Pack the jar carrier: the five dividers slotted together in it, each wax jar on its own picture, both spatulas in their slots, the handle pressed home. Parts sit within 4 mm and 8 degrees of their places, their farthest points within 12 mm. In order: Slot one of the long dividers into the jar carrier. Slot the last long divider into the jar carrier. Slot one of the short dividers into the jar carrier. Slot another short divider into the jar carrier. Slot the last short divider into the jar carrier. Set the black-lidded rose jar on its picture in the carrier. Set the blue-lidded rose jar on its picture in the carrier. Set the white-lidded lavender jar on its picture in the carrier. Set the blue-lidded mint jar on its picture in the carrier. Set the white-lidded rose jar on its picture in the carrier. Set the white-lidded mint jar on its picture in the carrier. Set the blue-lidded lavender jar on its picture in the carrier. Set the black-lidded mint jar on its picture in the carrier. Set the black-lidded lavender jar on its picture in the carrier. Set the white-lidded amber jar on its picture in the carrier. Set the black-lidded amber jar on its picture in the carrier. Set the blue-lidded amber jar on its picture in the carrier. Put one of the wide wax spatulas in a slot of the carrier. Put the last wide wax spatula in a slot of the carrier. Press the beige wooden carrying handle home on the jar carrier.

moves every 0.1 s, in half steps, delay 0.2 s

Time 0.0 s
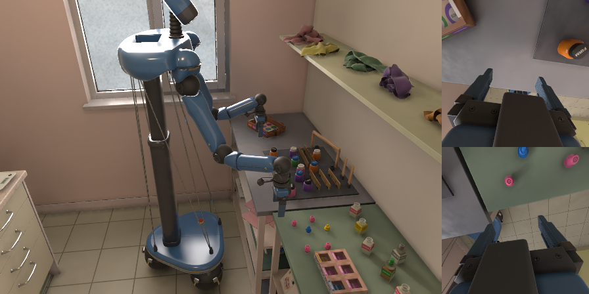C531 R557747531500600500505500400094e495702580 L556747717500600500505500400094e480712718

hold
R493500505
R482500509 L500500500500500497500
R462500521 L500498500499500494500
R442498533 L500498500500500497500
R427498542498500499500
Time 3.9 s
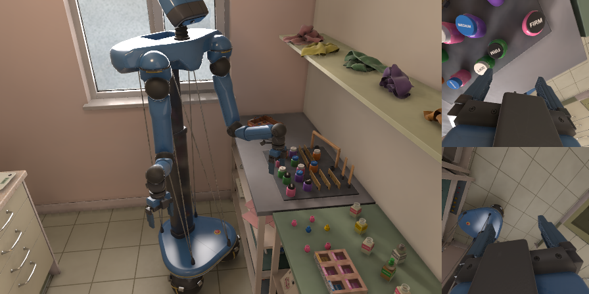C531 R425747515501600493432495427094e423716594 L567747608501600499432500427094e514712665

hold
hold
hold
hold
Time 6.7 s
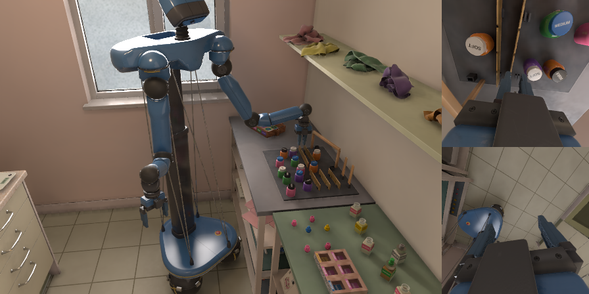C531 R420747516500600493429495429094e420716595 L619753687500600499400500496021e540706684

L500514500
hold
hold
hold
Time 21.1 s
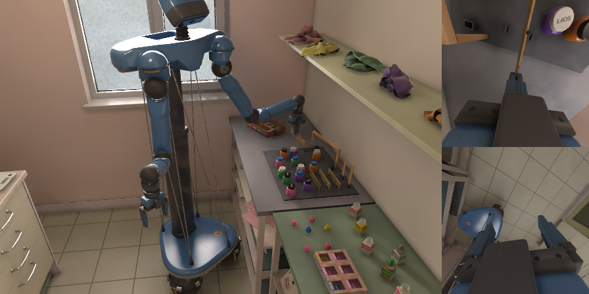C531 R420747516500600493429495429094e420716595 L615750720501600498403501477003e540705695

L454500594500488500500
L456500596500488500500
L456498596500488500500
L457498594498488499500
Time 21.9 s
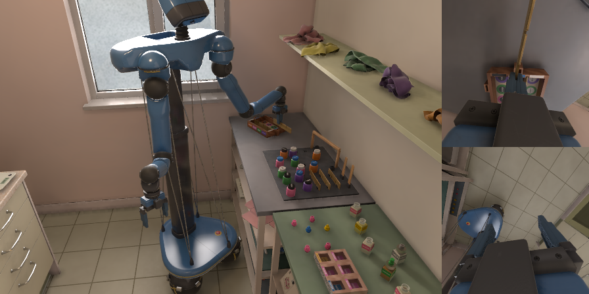C531 R420747516500600493429495429094e420716595 L595751761503600497409501458003e533704711

L457500594500488500500
L460502584500490500500
L465504575500492500500
L472506560500494500500
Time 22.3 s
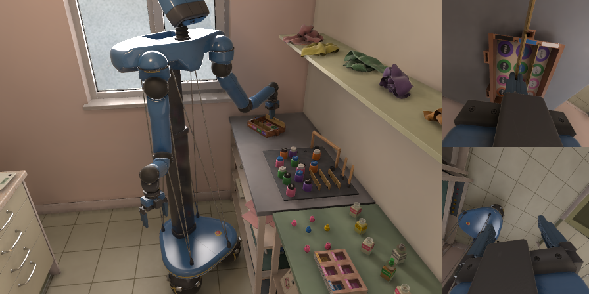C531 R420747516500600493429495429094e420716595 L585751782502600496413500450003e532699723

L478508546
L484512529
L493512515
L498506506
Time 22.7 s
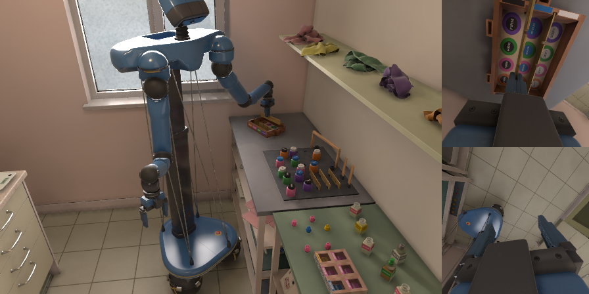C531 R420747516500600493429495429094e420716595 L579753794502600495415500447003e532694731

hold
hold
hold
hold
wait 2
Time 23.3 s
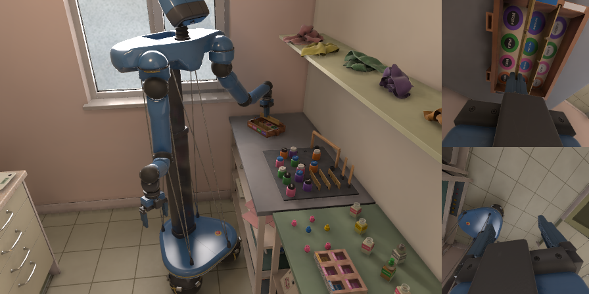C531 R420747516500600493429495429094e420716595 L579754796502600496415500447003e531693733

L498506499
L498510499
L498512499
L499512502501500498500
L497510503
L497506503502500501500
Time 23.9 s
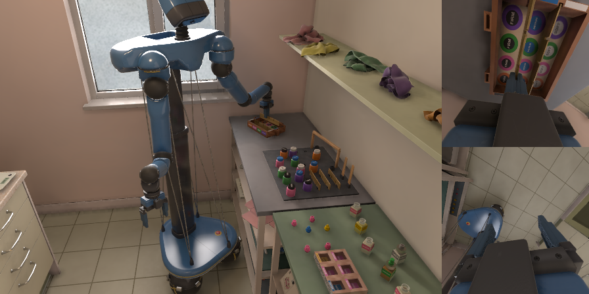C531 R420747516500600493429495429094e420716595 L578756795502600496415500447003e531693732

L499506502503500503500
L500508500506500502500
L501514498506500502500
L501520498505500504500
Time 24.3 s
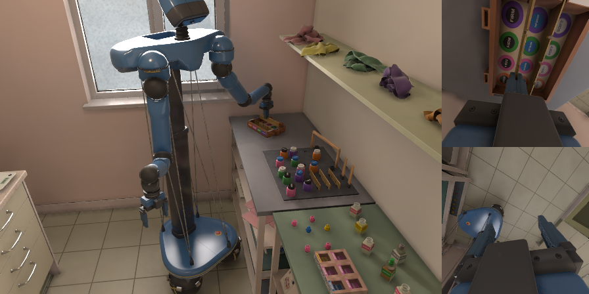C531 R420747516500600493429495429094e420716595 L578758796502600497415500447003e531694732

L501526498
L501530498
L500526500
L500518500
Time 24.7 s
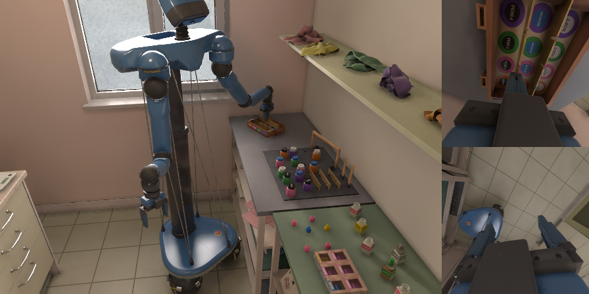C531 R420747516500600493429495429094e420716595 L578762795500600500415500447003e532694731

hold
hold
L498502499500500500512
hold
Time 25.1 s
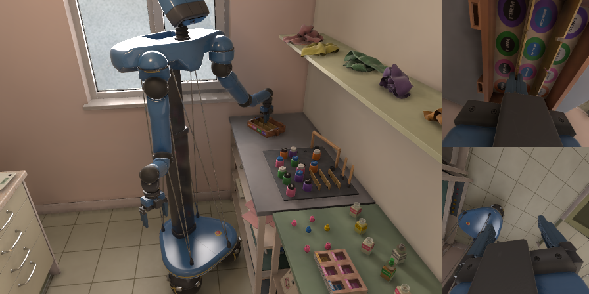C531 R420747516500600493429495429094e420716595 L578766795500600501415500447003e532694732

hold
hold
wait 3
L500502500
hold
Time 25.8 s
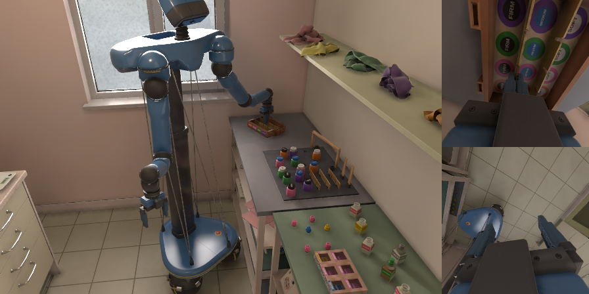C531 R420747516500600493429495429094e420716595 L578766795500600500415500447014e532694731

hold
hold
hold
hold
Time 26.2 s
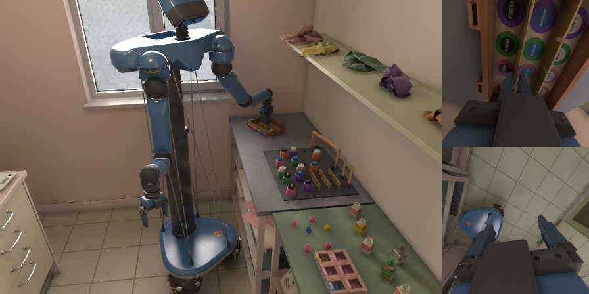C531 R420747516500600493429495429094e420716595 L578766795500600500415500447015e532694731

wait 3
L500484500
L501468498500500500505
L500454490
L505446475
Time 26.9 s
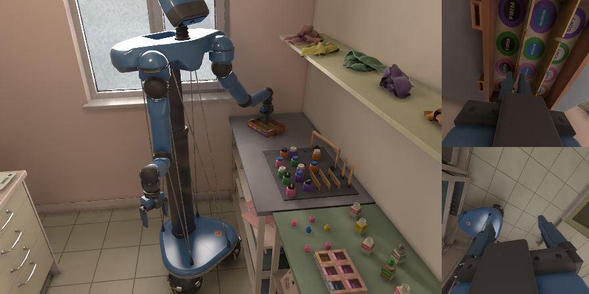C531 R420747516500600493429495429094e420716595 L578764795500600501415500447015e532694731

L513452449500502500500
L519466423500504500500
L523478402499506502500
L525488394499508502500
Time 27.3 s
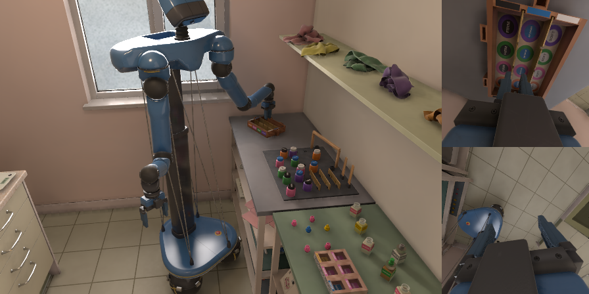C531 R420747516500600493429495430094e420716595 L580754787500600501415501448020e530698726

L526496392500510500500
L526500392498510499500
L526500392497508500500
L527500393499508502500
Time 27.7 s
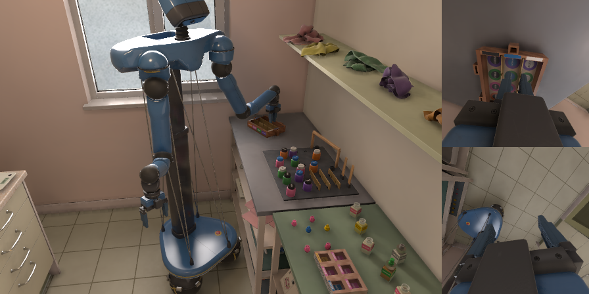C531 R420747516500600493429495429094e420716595 L586751764500600501412501453020e528706712

L526502392499508502500
L525502394498508499500
L526500395498508499500
L526500395500510500500
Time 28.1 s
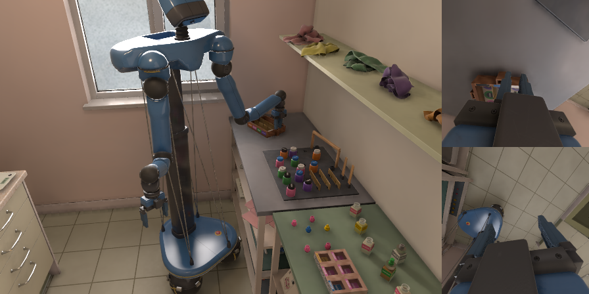C531 R420747516500600493429495429094e420716595 L592751741500600501409500459020e525710701

L525500394499510502500
L526500392497508500500
L527500393498508499500
L526500395498508499500
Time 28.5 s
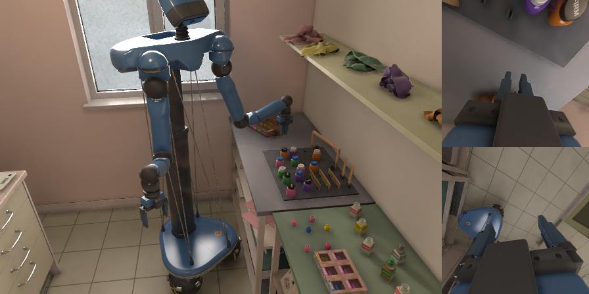C531 R420747516500600493429495429094e420716595 L597751717500600501406500465020e524712693

L525500394498508499500
L527500393500508500500
L527498393499510502500
L526498395497510500500
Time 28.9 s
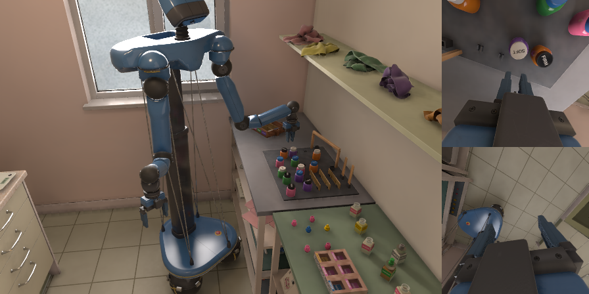C531 R420747516500600493429495429094e420716595 L603752693500600501404501471020e525712686

L526500395498508499500
L526500395498508499500
L525498394498508499500
L525498394500508500500
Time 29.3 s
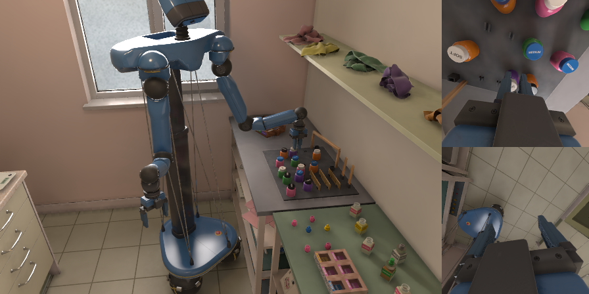C531 R420747516500600493429495429094e420716595 L609751670500600501403500478020e531710679

L527500393500508500500
L527500393497508500500
L526500395497510500500
L524500398500510500500
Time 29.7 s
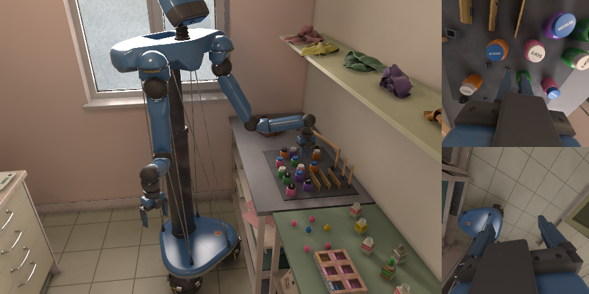C531 R420747516500600493429495429094e420716595 L615752646500600501401500484020e538706670

L523504408
L519510420498504499500
L515516437
L511520455
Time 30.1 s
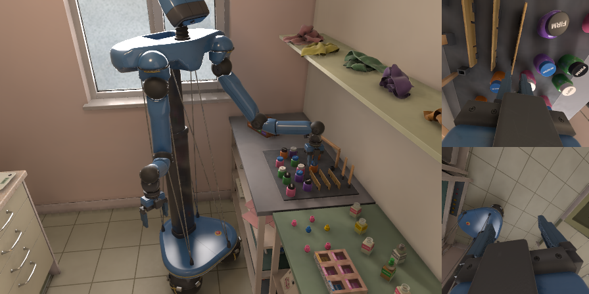C531 R420747516500600493429495429094e420716595 L620752624500600501401500489020e547698659

L507520475
L503518490
L501510496
hold
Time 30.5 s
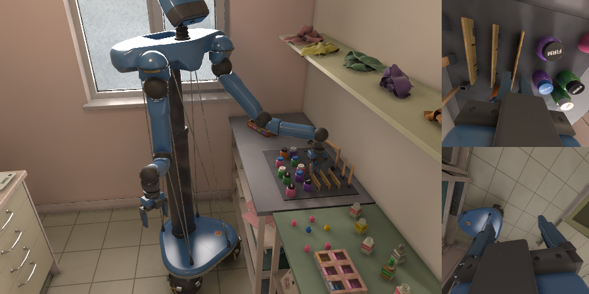C531 R420747516500600493429495429094e420716595 L622757616500600501401500490020e552692653

hold
L499500502
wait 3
L501510496500502500500
L502522491
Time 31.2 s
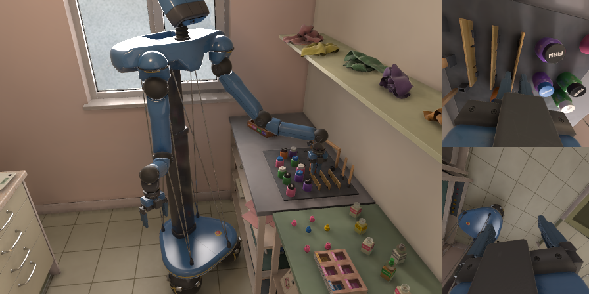C531 R420747516500600493429495429094e420716595 L622758615500600500401500490020e552692653

L502532491
L501534493
L500528497
L500518500
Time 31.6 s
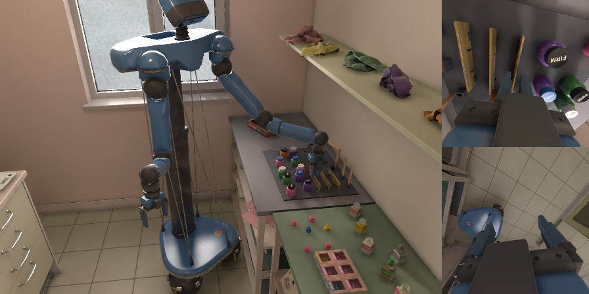C531 R420747516500600493429495429094e420716595 L623762614500600500400500491020e553690651

L500508500
L500502500
hold
L499500502500500500480
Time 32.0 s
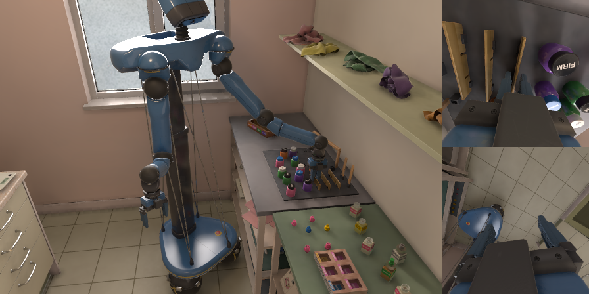C531 R420747516500600493429495429094e420716595 L623767614500600500400500491020e555688651

hold
hold
hold
L500498500
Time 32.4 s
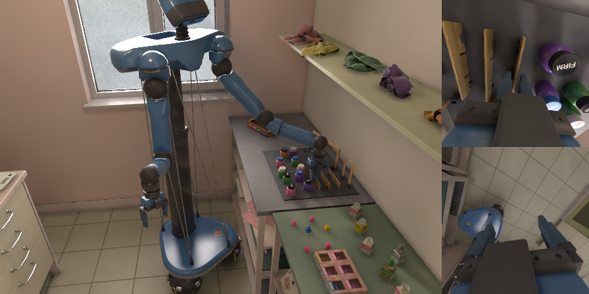C531 R420747516500600493429495429094e420716595 L622767614500600500400500491012e554688651

hold
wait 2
L500486500
L500468503
L497446510
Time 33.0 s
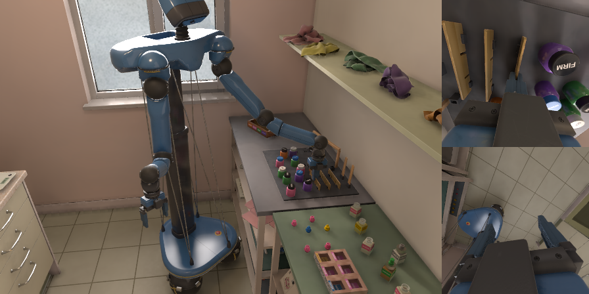C531 R420747516500600493429495429094e420716595 L622767614500600500400500491003e554688651

L491432524500496500500
L485434550500488500500
L478448575500478503500
L474466592500470503500
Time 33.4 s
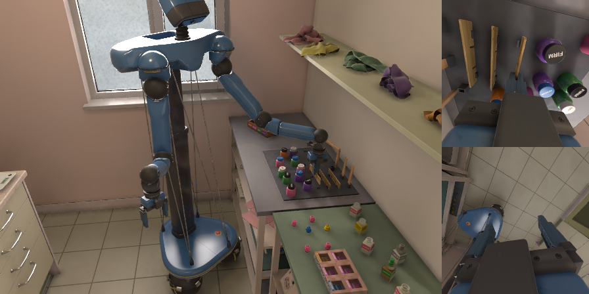C531 R420747516500600493429495429094e420716595 L622756616501600500401501490003e551693653

L470480600500466500500
L471492603500466500500
L469498604502464501500
L469500604502464501500
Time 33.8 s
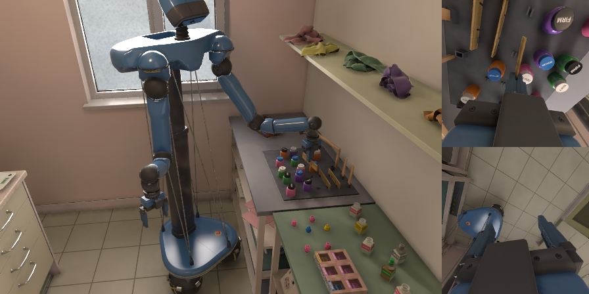C531 R420747516500600493429495429094e420716595 L616748634501600499405500470003e543702664

L469502604502466501500
L471502603502466501500
L469500601500464500500
L469500601500464500500
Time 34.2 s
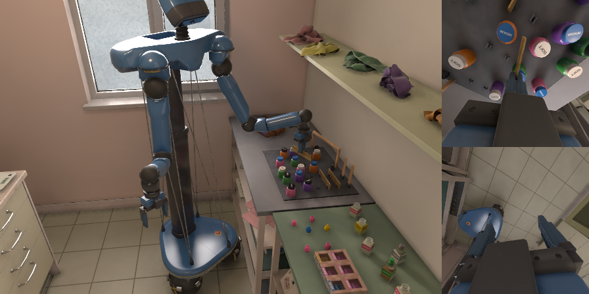C531 R420747516500600493429495429094e420716595 L610747657500600500416500446003e534708674

L471500603501466498500
L472500601501466498500
L472500601501464498500
L471500603503466497500
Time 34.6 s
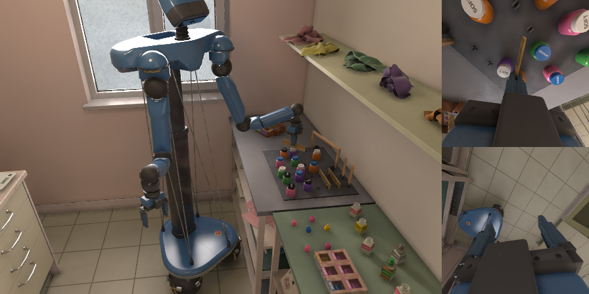C531 R420747516500600493429495429094e420716595 L603748680501600500434500425003e526712682

L471500603503466497500
L470500600501466498500
L472498601500466500500
L471500603499464502500
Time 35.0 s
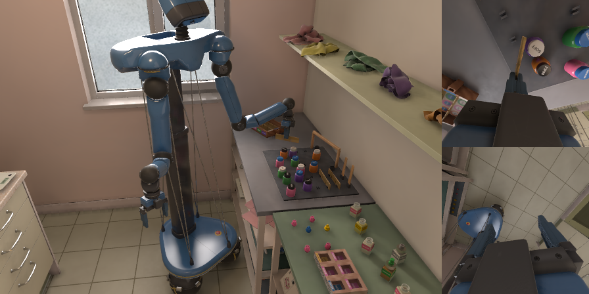C531 R420747516500600493429495429094e420716595 L597748702503600501456502410003e520714687

L471500603500464503500
L471500603502466501500
L470500600500466503500
L470498600499466504500
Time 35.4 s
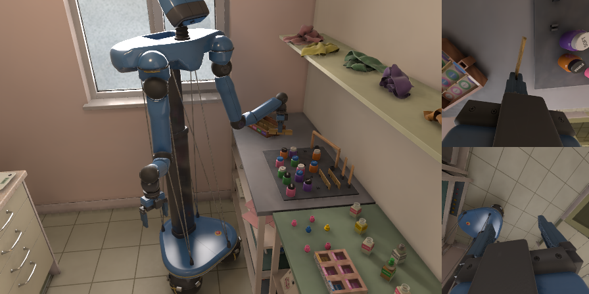C531 R420747516500600493429495429094e420716595 L590748725502600500482501402003e520713693

L469498601500466503500
L469500601500466503500
L470500600500466500500
L471498603500464500500
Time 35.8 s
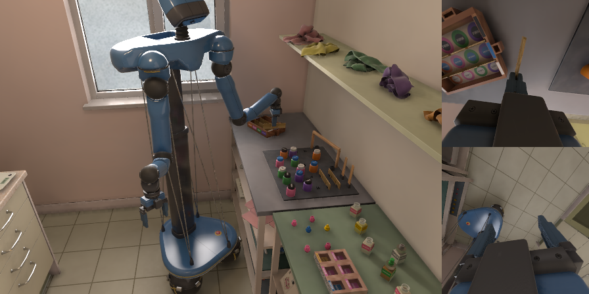C531 R420747516500600493429495429094e420716595 L584748747500600500508500400003e522711701

L472498601502464501500
L470500600502466501500
L471502595501470498500
L476506586501476498500
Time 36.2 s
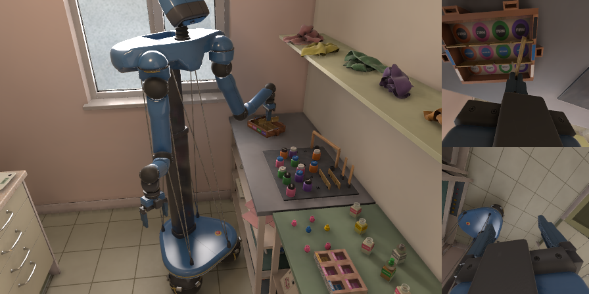C531 R420747516500600493429495429094e420716595 L577748770500600499534499406003e524707713

L478510575502484501500
L483516559502492501500
L490520541501496498500
L494520523
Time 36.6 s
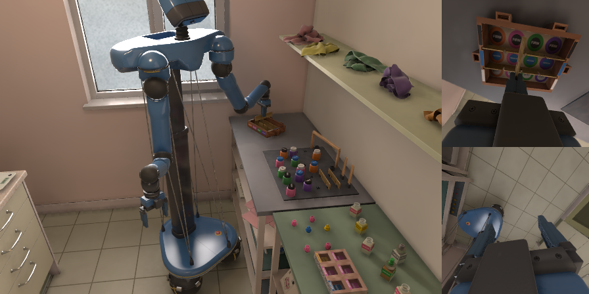C531 R420747516500600493429495429094e420716595 L571749789500600499551500414003e526701725

L497518510
L497510503
hold
hold
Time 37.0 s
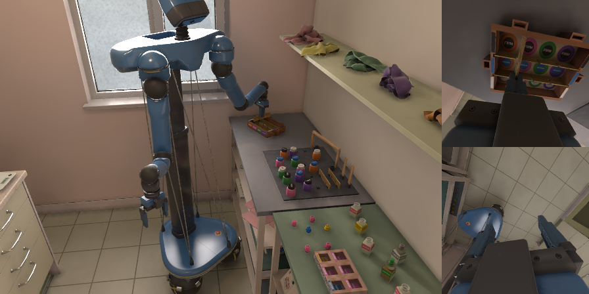C531 R420747516500600493429495429094e420716595 L570754795500600500553500415003e526699728

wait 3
L500500500
hold
hold
L500506500502500501500
L500514500
L501518498
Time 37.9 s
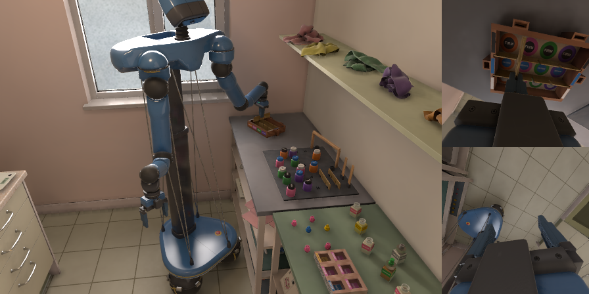C531 R420747516500600493429495429094e420716595 L569754795500600500553500415003e526699728

L500518500
L500522500
L500526500
L500530500
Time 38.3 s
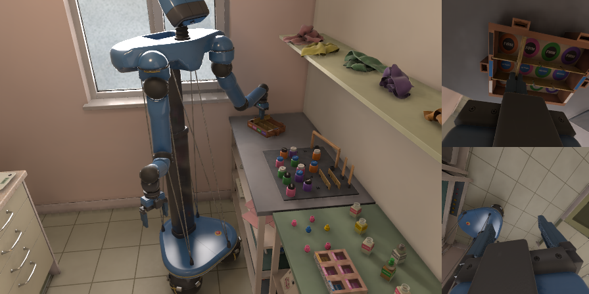C531 R420747516500600493429495429094e420716595 L570758795500600500553501415003e526699728

L500532500
L500532500
L500528500
L500520500
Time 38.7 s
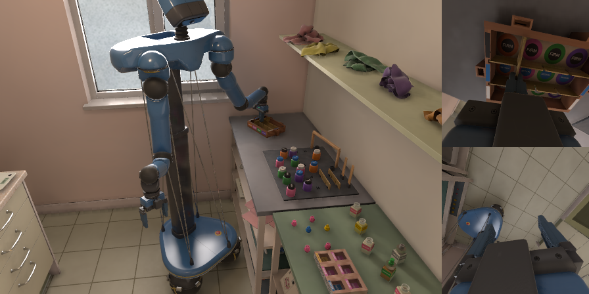C531 R420747516500600493429495429094e420716595 L569764795500600500553501415003e526698728

L500512500
L500508500500498500500
hold
hold
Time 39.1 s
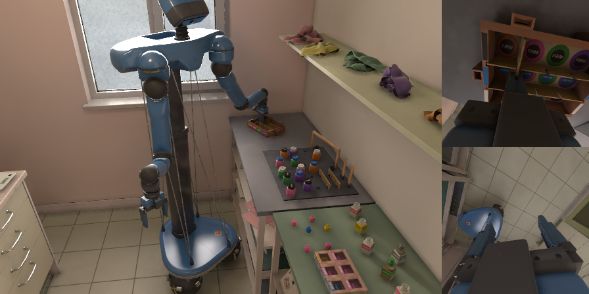C531 R420747516500600493429495429094e420716595 L569766795499600500553501415003e527698729

L501504498
L500500500500500500512
L500498500
hold
hold
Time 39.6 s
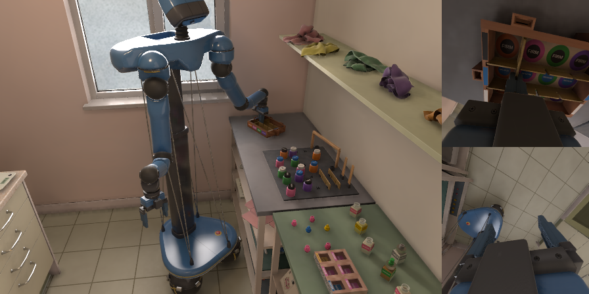C531 R420747516500600493429495429094e420716595 L569766795499600500553501415003e526698729

hold
hold
L500500500
hold
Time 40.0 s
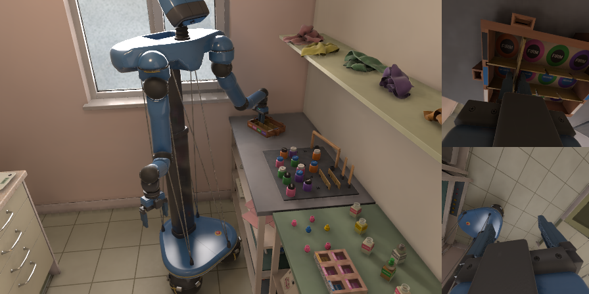C531 R420747516500600493429495429094e420716595 L569766795499600500553501415015e526698729

hold
L500486500
L501470498
L502458491
L506454479
L518454458
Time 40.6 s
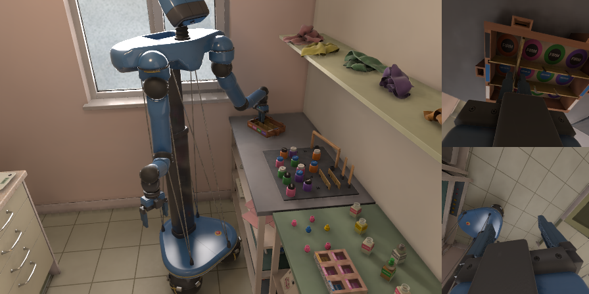C531 R420747516500600493429495429094e420716595 L570762795499600501553501415015e526699728

L529452436500500497500
L536454418501500496500
L538458409504500495500
L540462406504500495500
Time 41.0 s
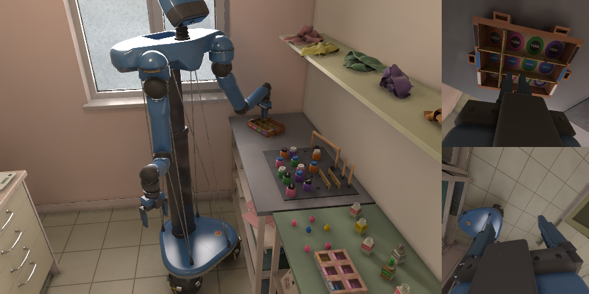C531 R420747516500600493429495430094e420716595 L574751784501600501553500415015e526702722

L540464409501500496500
L539466414501500496500
L536470421503500497500
L529480433503500497500
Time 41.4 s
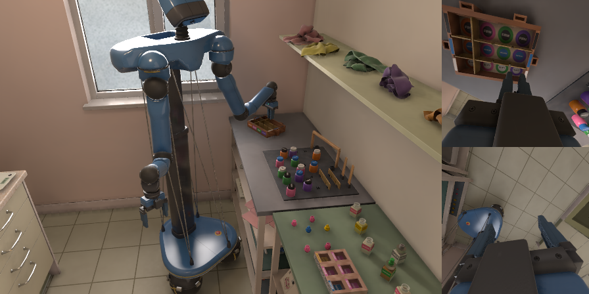C531 R420747516500600493429495429094e420716595 L583743764504600504553501415015e525708711

L522490448
L513500465498500499500
L508506481497500500500
hold
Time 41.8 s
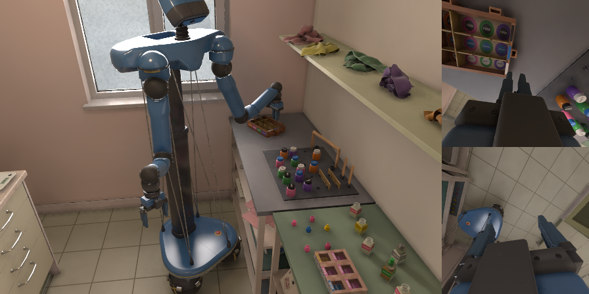C531 R420747516500600493429495429094e420716595 L589739751506600506553502415015e525710704

hold
L500500500
hold
hold
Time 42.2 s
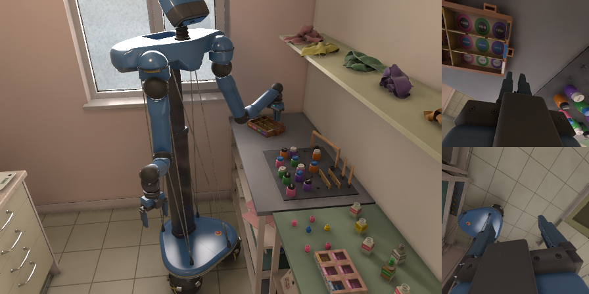C531 R420747516500600493429495429094e420716595 L589740749506600505553501416015e525710703

B505495500
B514487500
B524479500
B530474500
B533471500
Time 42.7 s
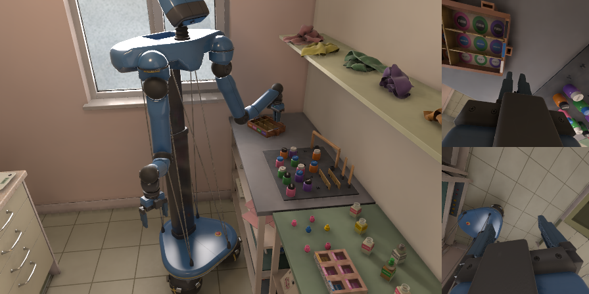C531 R420746514500600492429495430094e420716591 L589740747506600504553500415015e525710699

B532471500
B528475501
B520483501
B510491500
